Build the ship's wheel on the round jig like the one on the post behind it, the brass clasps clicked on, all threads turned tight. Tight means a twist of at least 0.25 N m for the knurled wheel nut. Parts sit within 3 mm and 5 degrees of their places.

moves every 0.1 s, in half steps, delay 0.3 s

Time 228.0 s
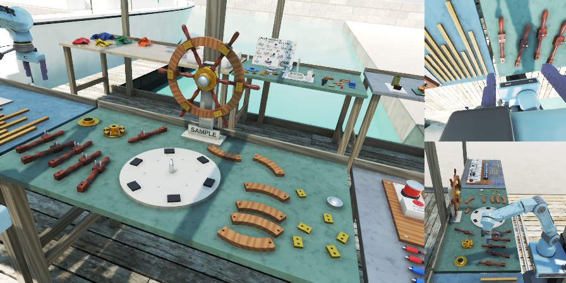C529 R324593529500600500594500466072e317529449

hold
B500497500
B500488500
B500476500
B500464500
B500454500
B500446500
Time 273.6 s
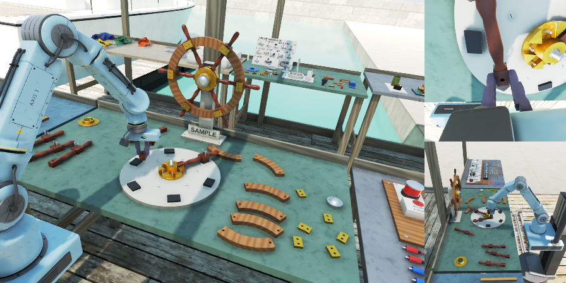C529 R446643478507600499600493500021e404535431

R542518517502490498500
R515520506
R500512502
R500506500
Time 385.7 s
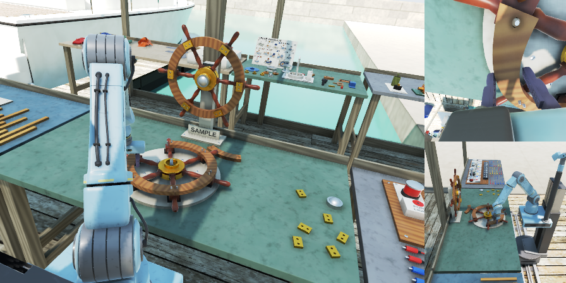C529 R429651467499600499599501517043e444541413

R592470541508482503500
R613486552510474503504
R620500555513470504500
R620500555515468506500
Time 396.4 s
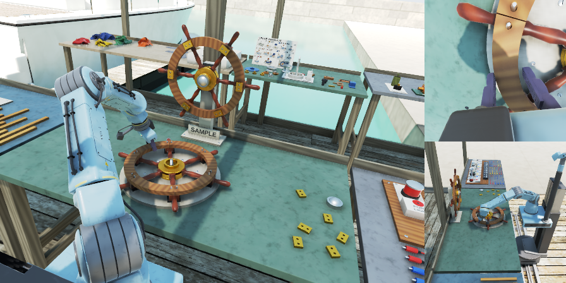C529 R445651508524595521560502420043e420566426

R498496502
R499490504
R498480502
R508470497500498500500
R546462482498492502500
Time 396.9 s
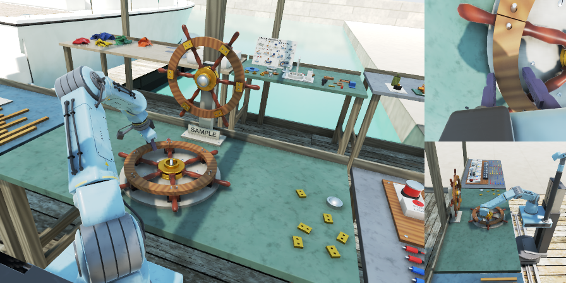C529 R445650509524595521560502420043e420566426

R589458469497486504495
R618470459497482504500
R623488454497478504500
R625498454495476505500
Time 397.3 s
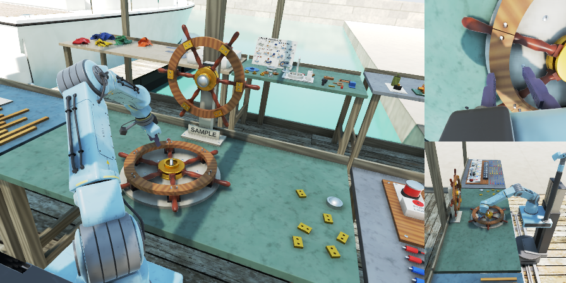C529 R451643506522595521564502423043e423561425

R629500453493476505500
R627502454493474505500
R627500454493472505500
R629500451492472503500
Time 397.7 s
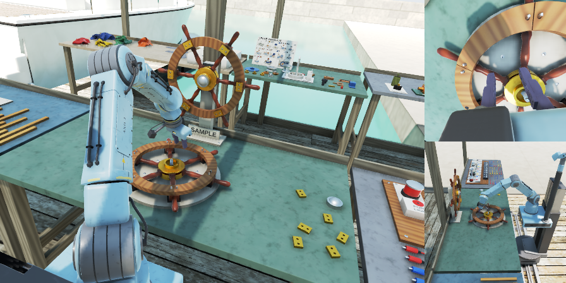C529 R479641497515597521576502435038e444549422

R627500452492472503500
R627500452490470503500
R627500452490470503500
R629502453490470503500
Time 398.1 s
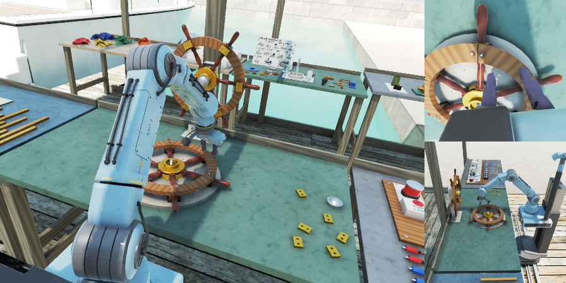C529 R506641487509598518587501451038e467545419

R627502454492470503500
R627500452492472501500
R629500451492472501500
R629500453492472501500
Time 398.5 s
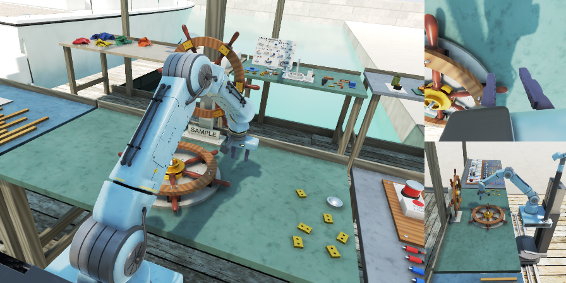C529 R534641477503599512596501472038e489548415

R627504454492474499500
R627512452492476499500
R619526457492478499500
R598552465494480499500
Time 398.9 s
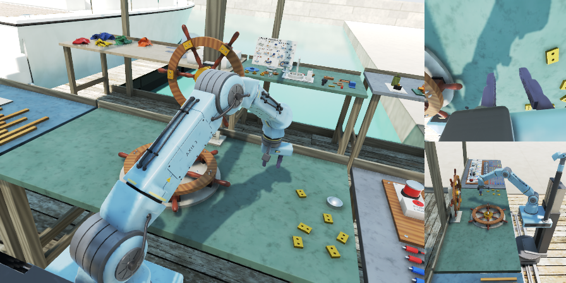C529 R563641467500600506600501493038e508555411

R569572475496484499500
R536568485498490498500
R515550494
R502524500
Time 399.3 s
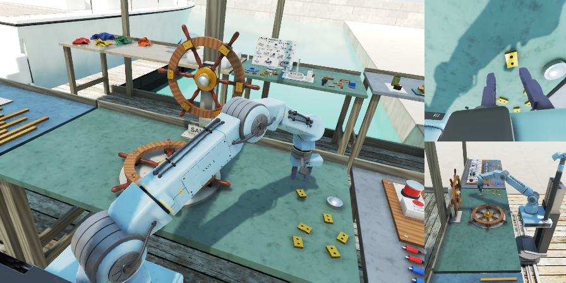C529 R586649459500600501600500509038e525571409

R500512500
hold
hold
hold
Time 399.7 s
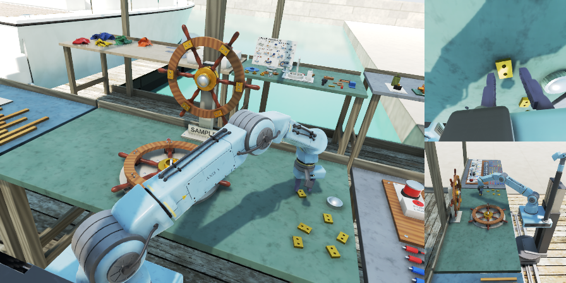C529 R590658457500600500599500512038e530579409

R502512500
R504524499
R504522499500500502500
R502512500
hold
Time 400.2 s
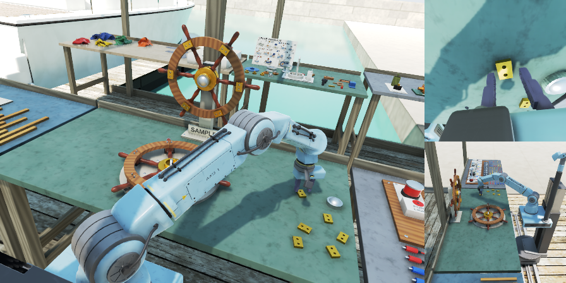C529 R590659457501600500599499512038e530580410

R500502500
R500500500500500500462
hold
hold
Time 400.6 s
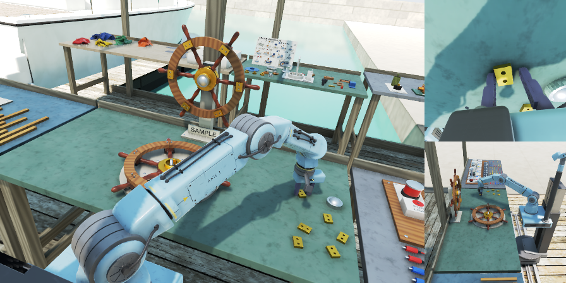C529 R590662457500600500599500512038e531582410

hold
hold
hold
hold
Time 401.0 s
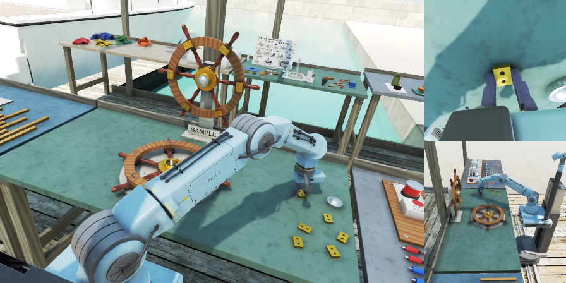C529 R590663457500600500599500512025e531582410

hold
R500482500
R496458502
R481422508500496500500
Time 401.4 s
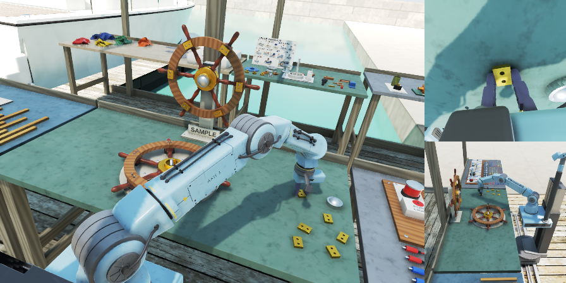C529 R590663457500600500599500512024e531582410

R460402517500490500500e458434503
R430408533500484500500
R401440547500480500500
R386470553500478500500
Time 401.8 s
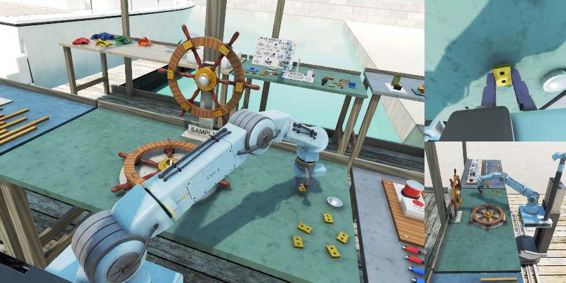C529 R589654458500600500599500513024e529577409

R382488553500478500500
R378498556498478500500
R378500558498476500500
R380500556500476500500
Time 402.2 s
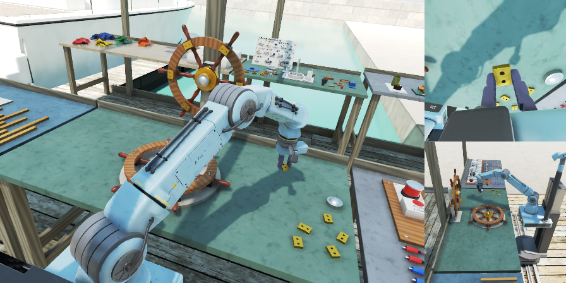C529 R572640465500600501597500524024e515562412

R382500553500476500500
R378500556500476500500
R378500558500478500500
R380500556500480500500
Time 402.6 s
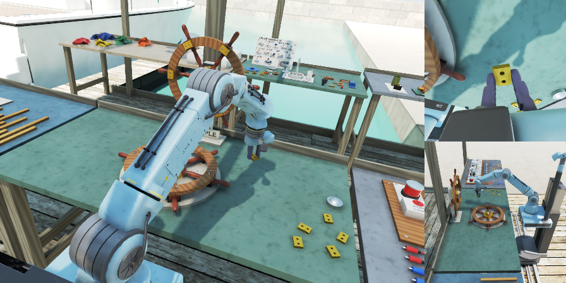C529 R546639477500600500591500541024e501556416

R384504553500480502500
R401510545500484502500
R430514533500490500500
R460518519
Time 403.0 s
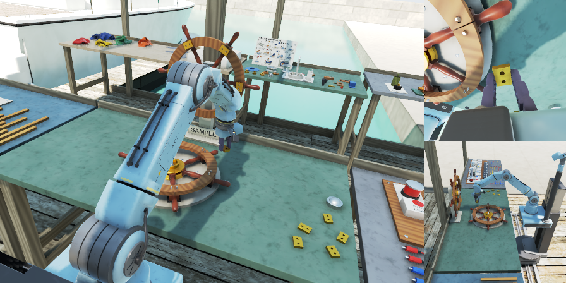C529 R516639490500600500582500558024e489554422

R485518508
R498512500
R500506500
hold
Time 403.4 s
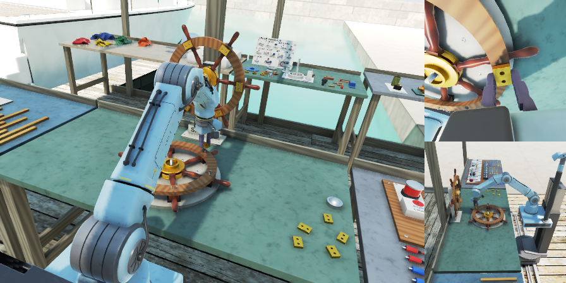C529 R500642498500600500576500565024e481557426

R502502500
hold
hold
R500502500500498498500
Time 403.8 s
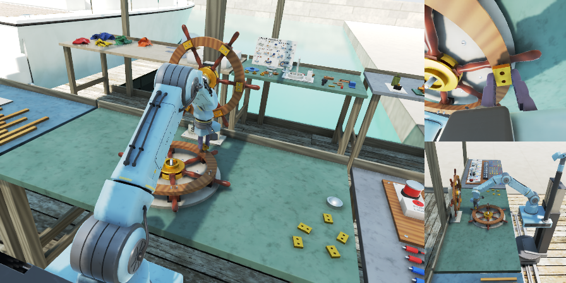C529 R499644498500600500577500564024e481558427

R500504498
R500510498500498500500
R500514500
R500514500
R500512500
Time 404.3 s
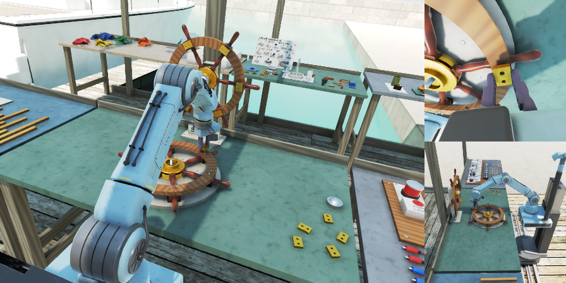C529 R499645498501600500576500565024e481558427

hold
hold
hold
R500502500500500498512
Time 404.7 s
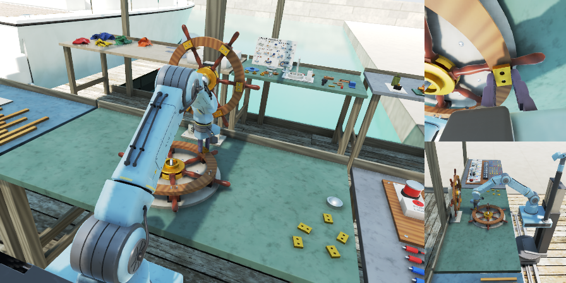C529 R499648498500600500576500565024e482559428

hold
R500502500500500500500
hold
R500498498
R496496497
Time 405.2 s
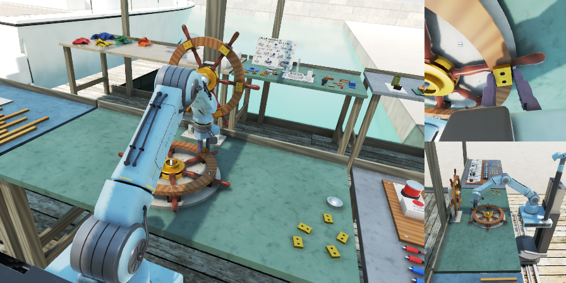C529 R499648498501600500576499566033e481559428

R496488497
R498480498
R509482507
R523494519
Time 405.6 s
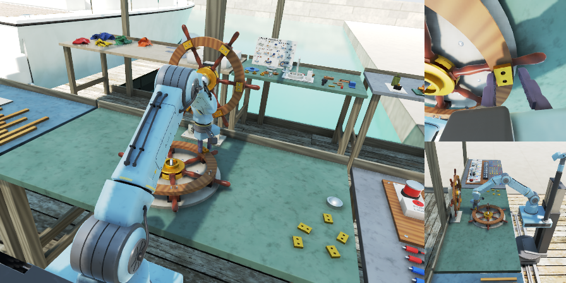C529 R499648497501600500576499565037e481558427

R525510521500502502500
R511522511
R502530502
R500548500
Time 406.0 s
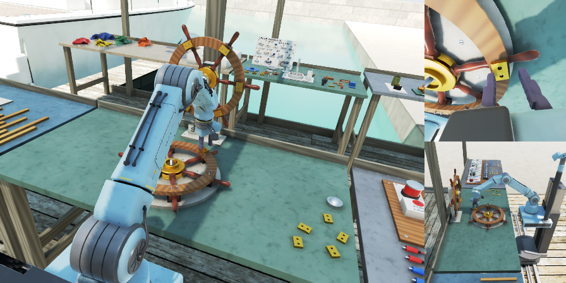C529 R500644498501600500576499565037e482559428

R500556500
hold
hold
R500532500
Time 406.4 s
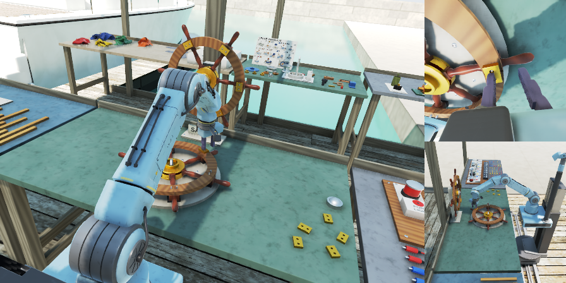C529 R502646500500600501576499565037e484561429

R500508500
R506492497
R517480488502502498500
R552476461502510498500
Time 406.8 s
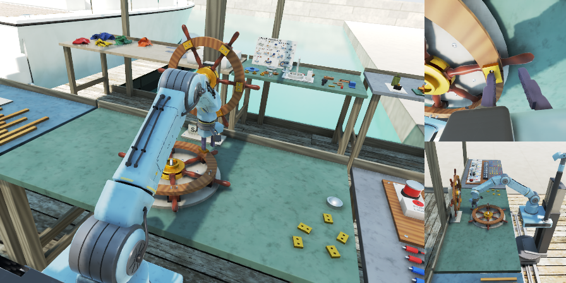C529 R502646500500600501576500565037e484562429

R587484437500518500500e534466465
R607494424500522500500
R607498422500524500500
R607500420500526500500
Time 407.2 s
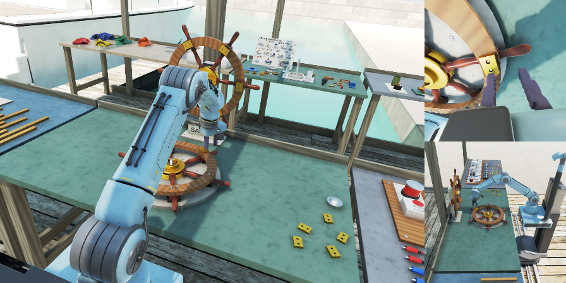C529 R507643497501600500578499562037e485558426

R605500422500526500500
R605500422500528500500
R609500420500528500500
R607500422500528500500
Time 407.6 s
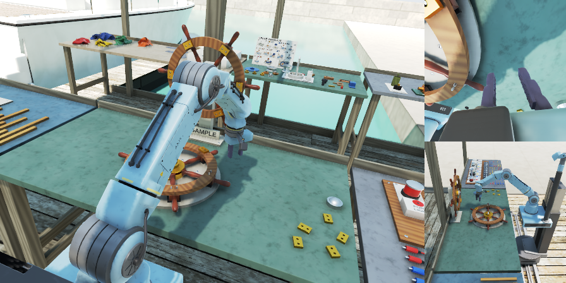C529 R528642482501600500587499550037e496553417

R607500420500530500500
R605500422500528500500
R605500422500528500500
R607500422500528500500
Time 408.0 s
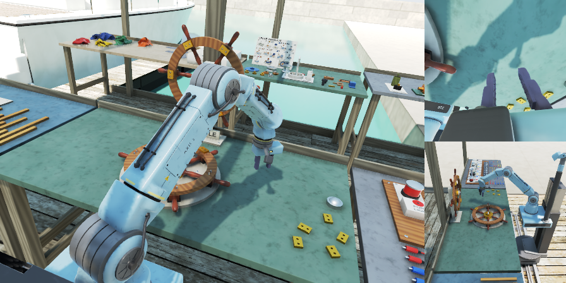C529 R551642465500600500595500530037e507552409

R605502422500526500500
R603512424500524500500
R603524424500524500500
R585548437500522500500
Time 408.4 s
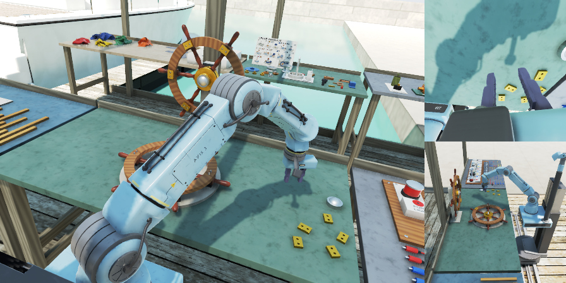C529 R578642446500600500600500506037e519556402

R561566454500516500500
R535562475500510500500
R515546492
R502526500500500498500
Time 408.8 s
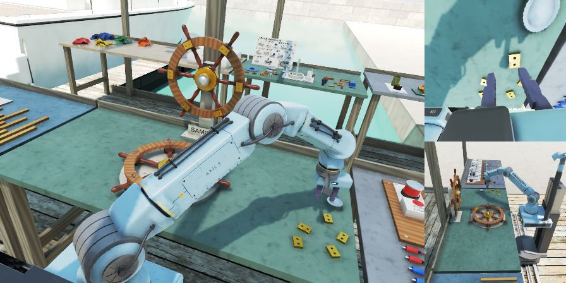C529 R599647431500600500599500488037e532566396

R498512500
hold
hold
hold
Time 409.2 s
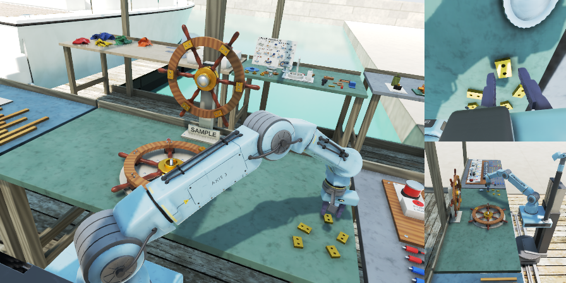C529 R604658427500600500599500484037e537573395

R502512502
R504524503500502500500e503518510
R504524503e501518510
R500512502
R500504498
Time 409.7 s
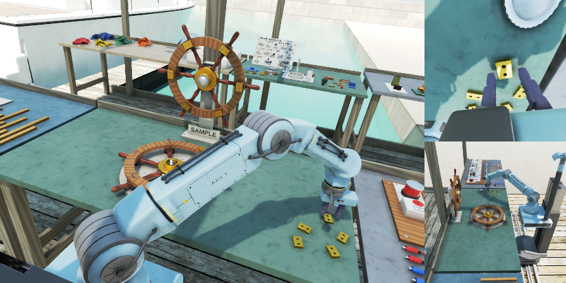C529 R604659428500600500599500484037e537574396

hold
R500502500
R500500500500500500463
hold
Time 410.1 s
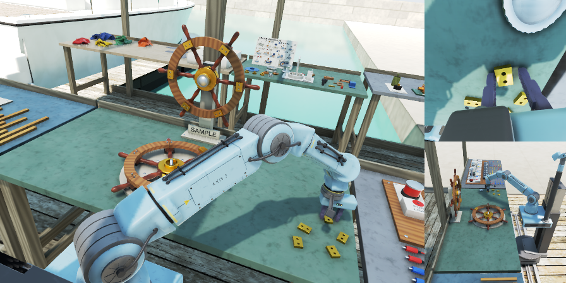C529 R605662428500600500599500483037e538576397

R500500500
hold
hold
hold
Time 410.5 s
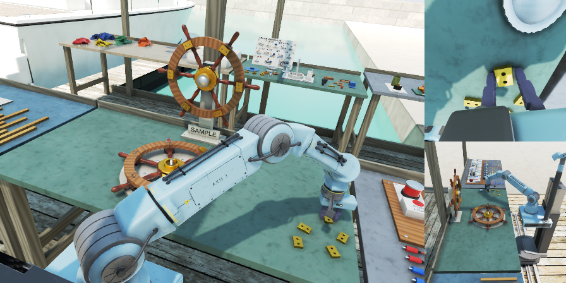C529 R605663428500600500599500483026e538576397

hold
hold
R498482500
R494458503
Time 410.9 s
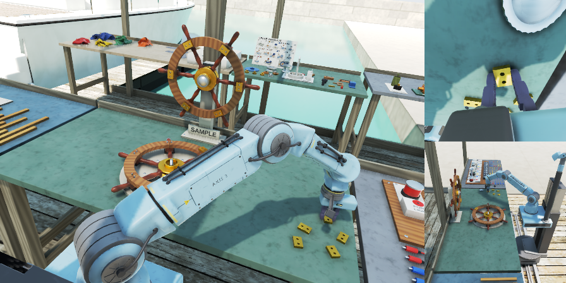C529 R605663428500600500599500483024e538576397

R479420509
R456396518500502500500
R421408530500506500500
R394442538500506500500
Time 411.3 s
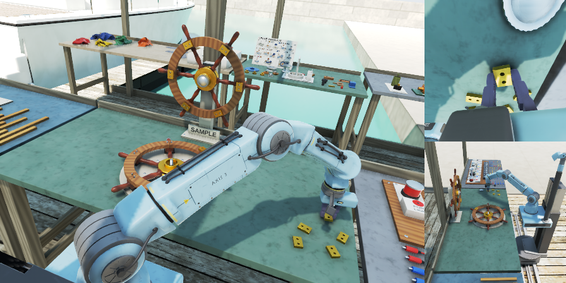C529 R604658428500600500599500483024e537574396

R377472546500506500500
R373490546498506500500
R373500548498506502500
R371500549500508502500
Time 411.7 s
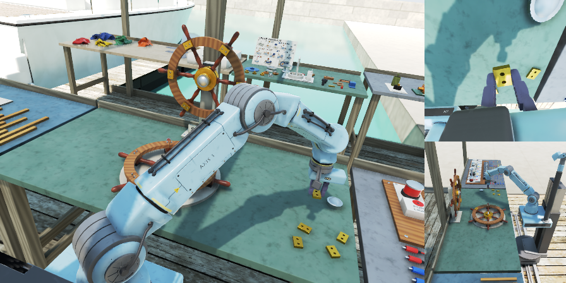C529 R588640434501600501598500480024e523556398

R371500547500508500500
R369500549500506500500
R371500549498506500500
R369500549498506500500
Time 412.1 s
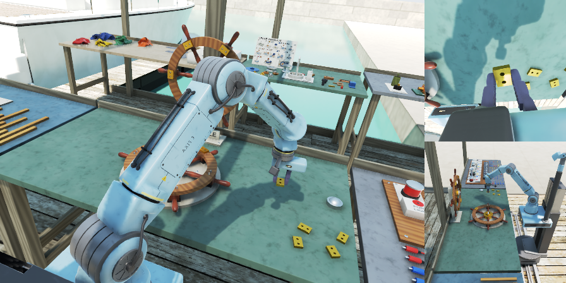C529 R560639444500600500597500475024e506545402

R373500546500506500500e424484520
R375502546500506502500e426490520
R392508540500504502500
R417514531500502500500
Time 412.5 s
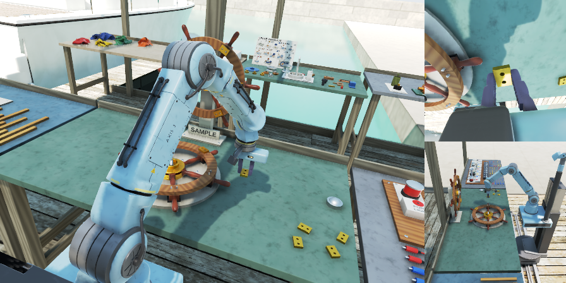C529 R531639454501600500596499470024e489539405

R454518518500502500500
R483520506
R498514500
R500506500
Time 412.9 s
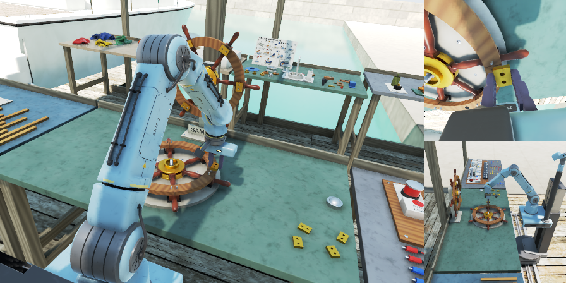C529 R508641462500600500594500467024e475538409

R500502500
hold
hold
R500502502
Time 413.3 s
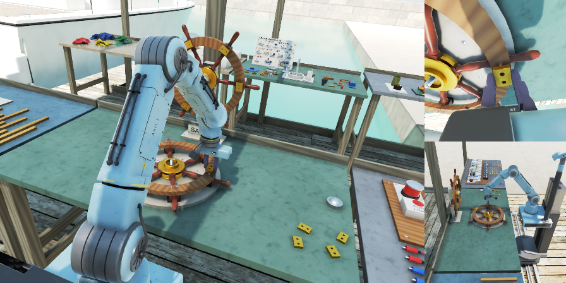C529 R506644463500600500594500467024e475539411

R501506504498500500500
R500510502
R500514500
R500514500
R500512500
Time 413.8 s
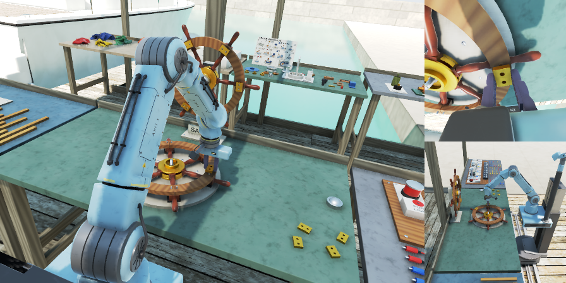C529 R506645463500600499594500467024e475539412

R500506500
R500502500
hold
hold
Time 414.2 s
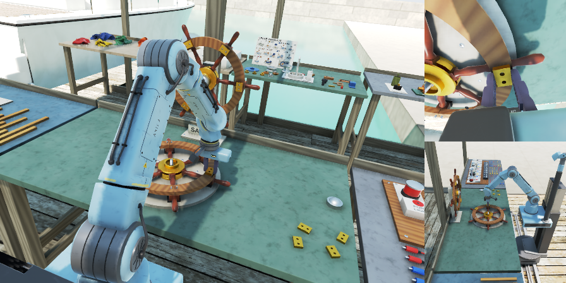C529 R506648464500600499594500467024e475541413

R500502500500500500512
hold
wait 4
R498498500
R494496503
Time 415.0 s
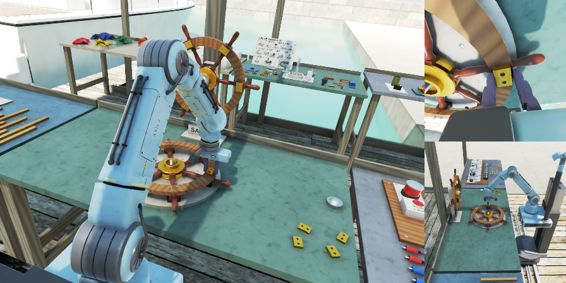C529 R506648464500600499594499467033e475541413

R494488503
R498480500
R511482495
R527494487502502500500
